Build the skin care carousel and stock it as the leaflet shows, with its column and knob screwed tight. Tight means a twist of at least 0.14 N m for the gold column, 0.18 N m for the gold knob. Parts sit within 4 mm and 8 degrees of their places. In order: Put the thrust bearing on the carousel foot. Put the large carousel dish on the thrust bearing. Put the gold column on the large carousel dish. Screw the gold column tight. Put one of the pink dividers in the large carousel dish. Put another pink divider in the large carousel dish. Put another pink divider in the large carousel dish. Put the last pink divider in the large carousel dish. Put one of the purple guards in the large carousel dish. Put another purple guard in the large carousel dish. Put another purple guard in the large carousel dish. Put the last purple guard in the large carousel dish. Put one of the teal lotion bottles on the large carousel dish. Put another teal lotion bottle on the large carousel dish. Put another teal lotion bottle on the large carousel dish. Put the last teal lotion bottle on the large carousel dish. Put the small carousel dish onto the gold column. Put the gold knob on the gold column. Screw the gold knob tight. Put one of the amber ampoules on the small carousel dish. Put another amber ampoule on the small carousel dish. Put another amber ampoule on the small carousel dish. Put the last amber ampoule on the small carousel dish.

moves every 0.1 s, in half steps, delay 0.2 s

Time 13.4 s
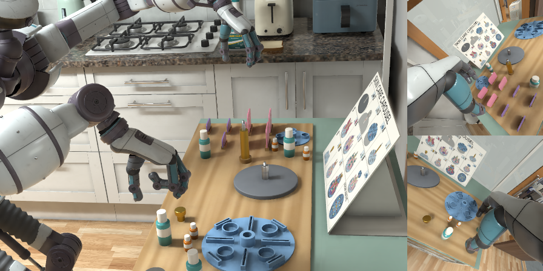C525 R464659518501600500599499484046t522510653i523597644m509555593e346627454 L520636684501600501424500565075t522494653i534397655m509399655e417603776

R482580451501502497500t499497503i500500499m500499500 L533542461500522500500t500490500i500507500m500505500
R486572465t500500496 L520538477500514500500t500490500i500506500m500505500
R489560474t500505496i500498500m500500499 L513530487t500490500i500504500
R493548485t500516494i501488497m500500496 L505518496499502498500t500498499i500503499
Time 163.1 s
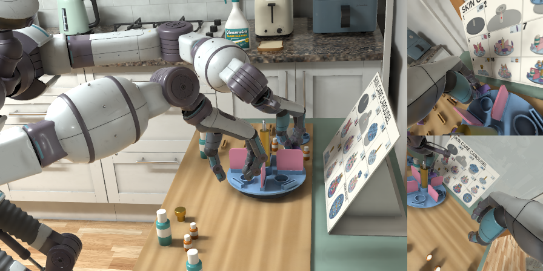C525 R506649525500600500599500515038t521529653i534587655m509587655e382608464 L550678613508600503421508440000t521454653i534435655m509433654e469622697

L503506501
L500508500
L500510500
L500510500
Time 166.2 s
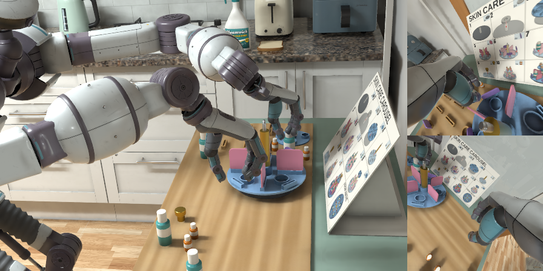C525 R506649525500600500599500515038t521529653i534587655m509587655e382608464 L546668619510599503417510445015t521460653i534424655m510424655e467616707

L448474596501530504500e443488627
L446482598501530504500e434488625
L445490601501530502500e426498624
L445500601501530502500e418506620
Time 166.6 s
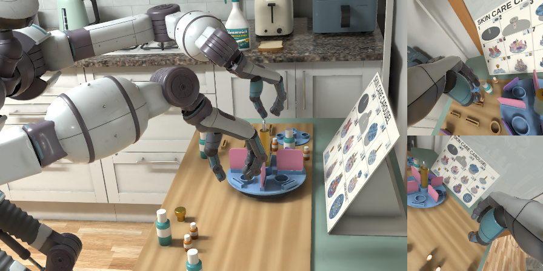C525 R506649525500600500599500515038t521529653i534587655m509587655e382608464 L535660637510600502408510463015t521460653i534424655m510424655e457613732

L445508601501532504500
L447514600501532504500
L449524599501530502500
L448532597501530502500
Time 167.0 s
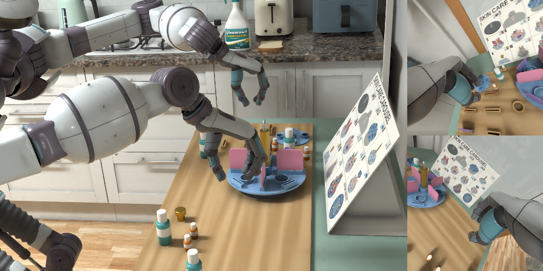C525 R506649525500600500599500515038t521529653i534587655m509587655e382608464 L524659658509600502402509485015t521460653i534424655m510424655e440613757

L452544590501528504500e398514580
L459552579499524503500
L468558563499518503500
L477560546499512503500
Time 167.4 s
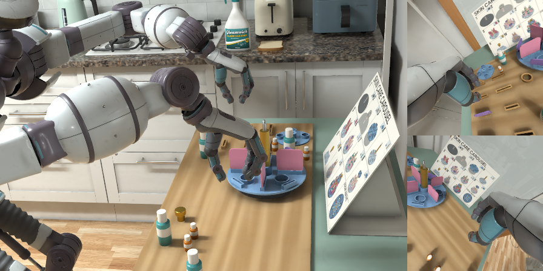C525 R506649525500600500599500515038t521529653i534587655m509587655e382608464 L513666677508600502401508506015t521460653i534424655m510424655e419618776

L488556527501508502500
L494548515
L497532505500502500500
hold
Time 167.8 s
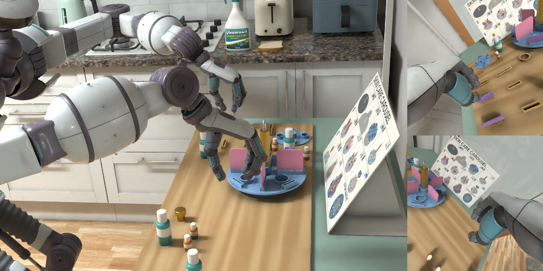C525 R506649525500600500599500515038t521529653i534587655m509587655e382608464 L508678687507600501402507516015t521460653i534424655m510424655e407621783

hold
hold
L498520501498500501500
L496538501
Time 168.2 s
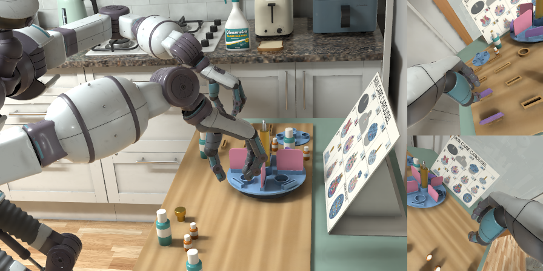C525 R506649525500600500599500515038t521529653i534587655m509587655e382608464 L507682688507600501402507517015t521460653i534424655m510424655e406622784

L496542501
L500530500
L500518500
hold
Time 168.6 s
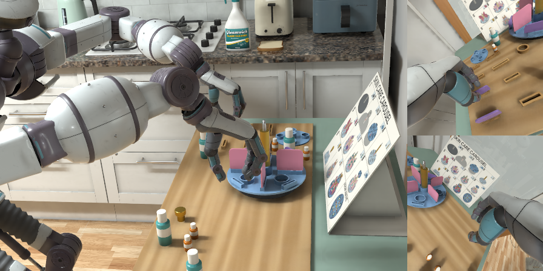C525 R506649525500600500599500515038t521529653i534587655m509587655e382608464 L507687688507600500402507517015t521460653i534424655m510424655e405624784

hold
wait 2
Lt500497500i500504500m499504500
Lt500496500i500506500m499506500
Lt500496500i500506500
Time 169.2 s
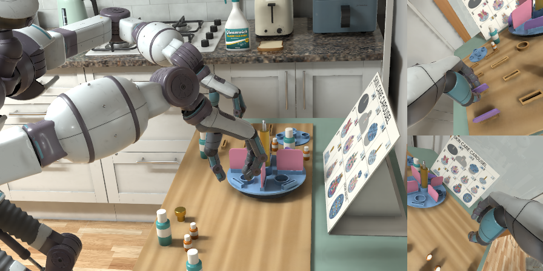C525 R506649525500600500599500515038t521529653i534587655m509587655e382608464 L507690688507600500402507517015t521460653i534424655m510424655e406624784

Lt500496500i500506499m500506499
Lt500496501i500506500m500505500
Lt500496500i500505500m500505500
Lt500499500i499501500m500500499
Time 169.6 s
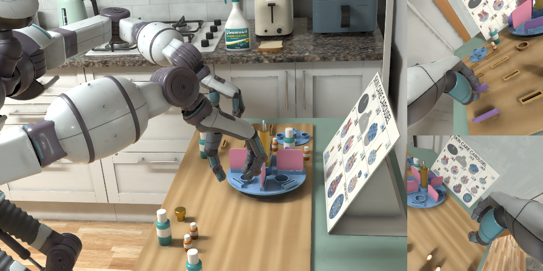C525 R506649525500600500599500515038t521529653i534587655m509587655e382608464 L507690688507600500402507517005t521456653i534431655m509430655e406624784

Lt501494497i499502498m500501498
Lt501490496i498503498m500503498
Lt501489496i499505498m500505498
L500490500
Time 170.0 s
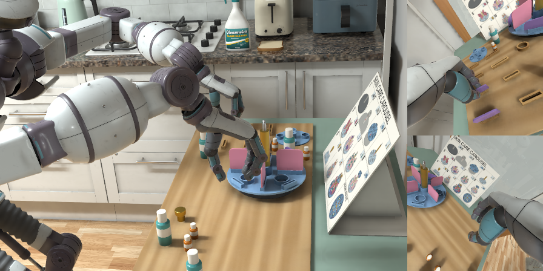C525 R506649525500600500599500515038t521529653i534587655m509587655e382608464 L507690688507600500402507517002t521455654i534433655m509433654e406624784

L500474500i499506498e500486500
L500466500m499505498
L499468498t501490497
L498480501501500502500
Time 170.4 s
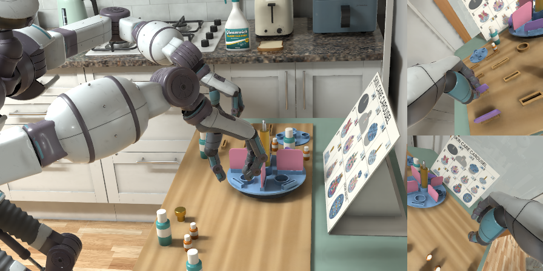C525 R506649525500600500599500515038t521529653i534587655m509587655e382608464 L507688688507600500402507517000t522453653i534433655m509433654e405623784

L500490500
hold
hold
L501476489500498500500
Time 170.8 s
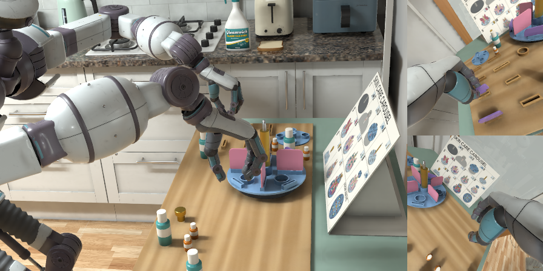C525 R506649525500600500599500515038t521529653i534587655m509587655e382608464 L507683688506600500402506517000t521453653i534433654m509433654e405622784

L500452475500494500500
L499436448500490500500
L498436425500486500500
L500440405500482500500e585474444
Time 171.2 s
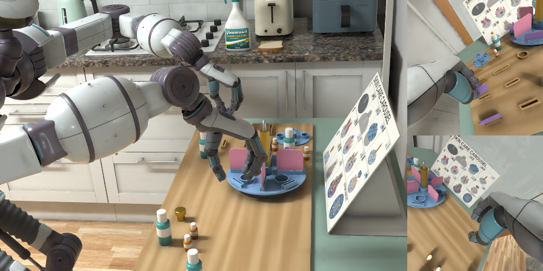C525 R506649525500600500599500515038t521529653i534587655m509587655e382608464 L507678686507600500401507515000t521453653i534433654m509433654e407621783

L501446396500478500500
L501452390500478500500
L501460390501478502500e602474407
L500464388503478501500e600472397
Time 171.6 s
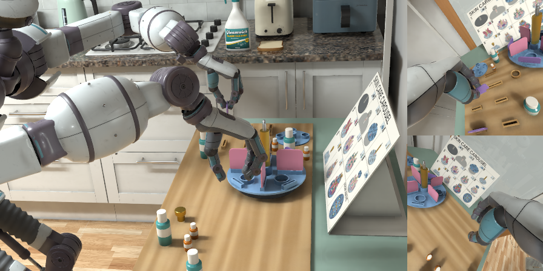C525 R506649525500600500599500515038t521529653i534587655m509587655e382608464 L507667671507600500400507505000t521453653i534433654m509433654e423617773

L500470386502476499500e597474385
L499474384500476500500e588474380
L501478384500478500500e580478378
L501486384500478500500e573480370
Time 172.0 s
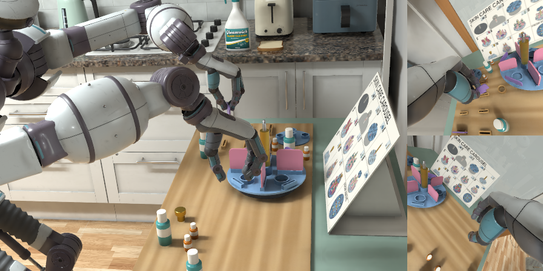C525 R506649525500600500599500515038t521529653i534587655m509587655e382609464 L507658648507600501401507489000t521453653i534433654m509433654e444612752

L499494384502476499500
L501500384502476499500e556488365
Re502502499 L499506382500478500500e542460361
Re502502499 L500520386500478500500e528438364
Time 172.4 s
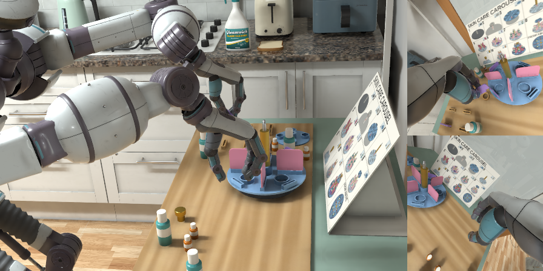C525 R506649525500600500599500515038t521529653i534587655m509587655e382609464 L507654621507600501405507469000t521453653i534433654m509433654e459608726

L498530393499478498500e518438365
L500548411499482498500e512466384
Re498496501 L502556430499486498500e511502412
L501562453500490500500e510526435
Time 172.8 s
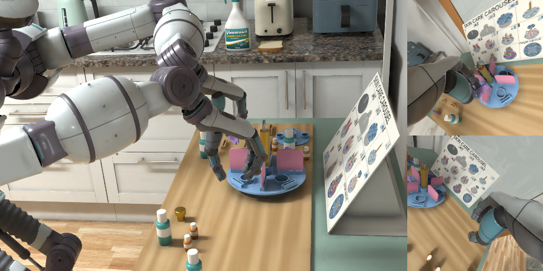C525 R506649525500600500599500515038t521529653i534587655m509587655e382609464 L508658597506600503411507454000t521453653i534433654m509433654e467598698

L501562470500494500500e508532460
L500554487
L501542496
L499522498497500499500
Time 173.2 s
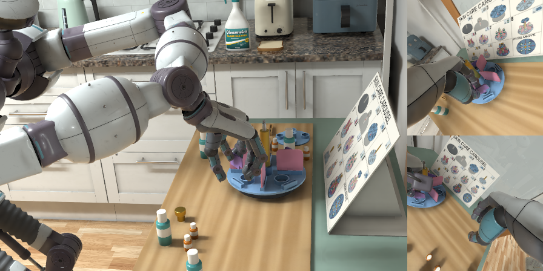C525 R506649525500600500599500515038t521529653i534587655m509587655e382608464 L508670586506600503416507447000t521453653i534433654m509433654e469601682

hold
hold
hold
hold
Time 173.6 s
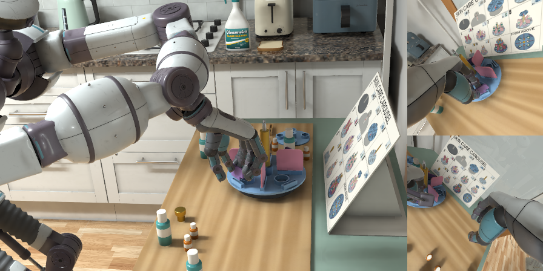C525 R506649525500600500599500515038t521529653i534587655m509587655e382608464 L508676585507600503416507447000t521453653i534433654m509433654e469605682

hold
L503504501500498500500
L507506502500496500500
L507508502
L504508501
L500510500
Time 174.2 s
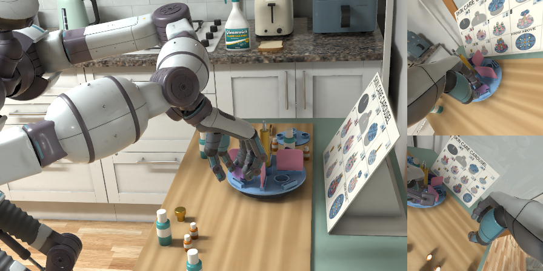C525 R506649525500600500599500515038t521529653i534587655m509587655e382608464 L509676585507600502416507446000t521453653i534433654m509433654e469605682

L500510500
L500510500
L500510500
L500510500
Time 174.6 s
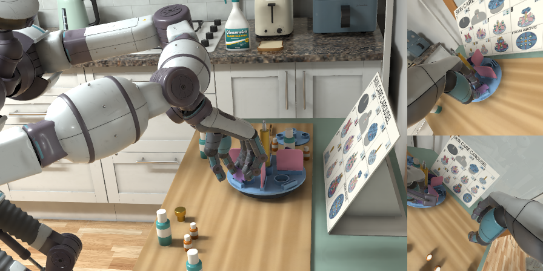C525 R506649525500600500599500515038t521529653i534587655m509587655e382608464 L509678585507600503417507445000t521453653i534433654m509433654e470606681

L500510500
L500510500
L500508500
hold
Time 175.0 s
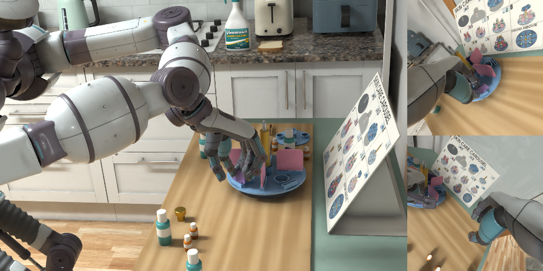C525 R506649525500600500599500515038t521529653i534587655m509587655e382608464 L509680585507600503417507445000t521453653i534433654m509433654e470608681

L500502500
hold
hold
Lt500493498i499504499m500503499
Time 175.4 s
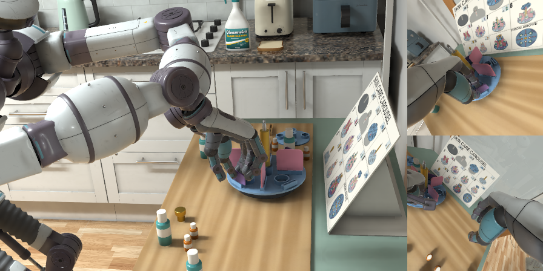C525 R506649525500600500599500515038t521529653i534587655m509587655e382608464 L509681585507600503417507445000t521453653i534433654m509433654e470608681

Lt500498499i500501499m500501499
Lt500501500i500499500m500499500
hold
Li500499500m500499500
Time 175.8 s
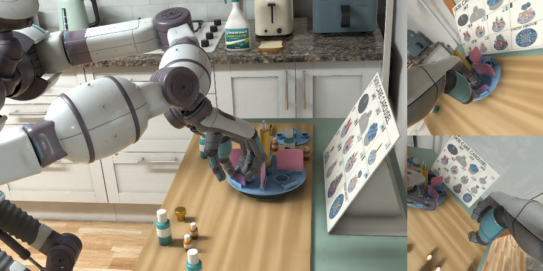C525 R506649525500600500599500515038t521529653i534587655m509587655e382608464 L509681585507600503417507445000t521454653i534433655m509433654e470608681

Lt500501500i500499500m500499500
Lt500503500i500497500m500497500
Lt500507500i500493500m500493500
Lt500505500
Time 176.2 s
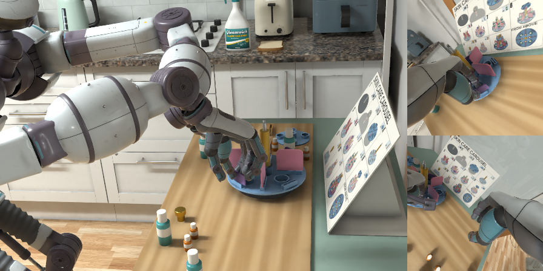C525 R506649525500600500599500515038t521529653i534587655m509587655e382608464 L509681585507600503417507445003t521455653i534431655m509431654e470608681

Lt500502500
L500496500e499488496
L499474503
L498448507
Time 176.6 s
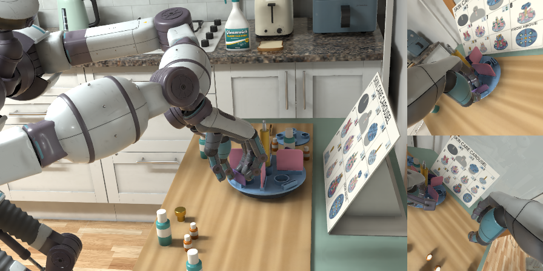C525 R506649525500600500599500515038t521529653i534587655m509587655e382608464 L509681585507600503417507445015t521460653i534425655m509425654e470608681

L496434518500504500500
Re500502500 L494430532500508500500e491458543
L492432551502510499500e487454563
L487440570503514501500e484462584
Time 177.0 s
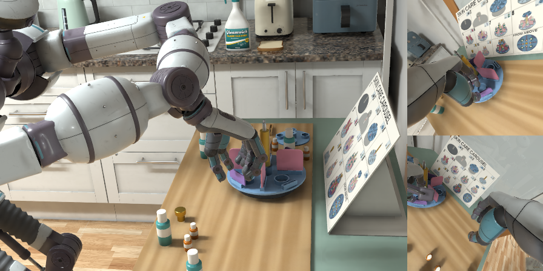C525 R506649525500600500599500515038t521529653i534587655m509587655e382608464 L509673587507600502416507446015t521460653i534425655m509425654e469603684

L485452587501518502500e477472609
L483462601501520502500e470478624
L482474609500520500500e462486627
L482482609500522500500e455498631
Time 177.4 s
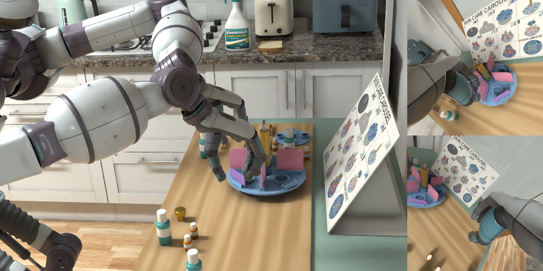C525 R506649525500600500599500515038t521529653i534587655m509587655e382609464 L506660601507600503411508455015t521460653i534425655m509425654e465595701

L481492612501522502500e446506636
L481498612501522502500e438508630
L481506612501522502500e431514627
L481510612501522502500e423524623
